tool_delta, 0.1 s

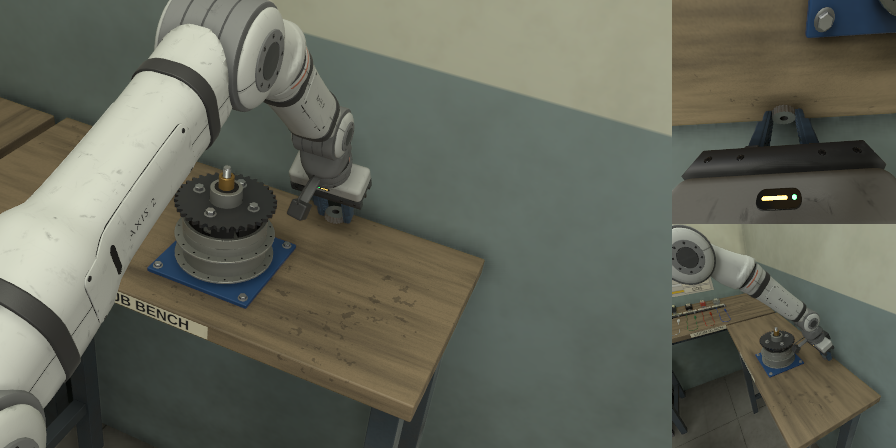R 79 739 1055, 17 88 43, -93 0 37, 32. Camera 1581, 6 59 81, 99 -11 0

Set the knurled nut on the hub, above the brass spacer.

R485502468498500496494
